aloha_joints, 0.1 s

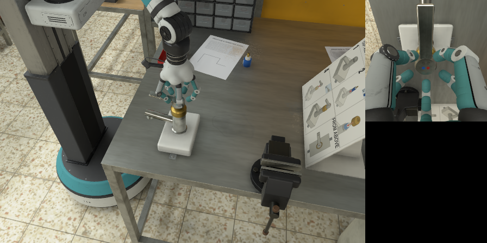R joints 30 44 87 0 50 -66, 588 -299 197, 0 0 -100, 81 59 0, 51, tips 0 -34 145, 32 -10 145, 19 27 145, -19 27 145, -31 -11 145. Torso joints 869. Base. Camera 787 -995 878, -17 65 -74, 97 24 -2
[0.517, 0.768, 1.510, 0.002, 0.868, -1.152, 0.32, 0.000, -0.034, 0.145, 0.032, -0.010, 0.145, 0.019, 0.027, 0.145, -0.019, 0.027, 0.145, -0.031, -0.011, 0.145, 0.869, 0.000, 0.000, 0.000]

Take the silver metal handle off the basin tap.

[0.518, 0.792, 1.509, 0.002, 0.843, -1.153, 0.38, 0.000, -0.038, 0.146, 0.036, -0.011, 0.147, 0.022, 0.030, 0.147, -0.022, 0.030, 0.147, -0.037, -0.012, 0.147, 0.869, 0.000, 0.000, 0.000]
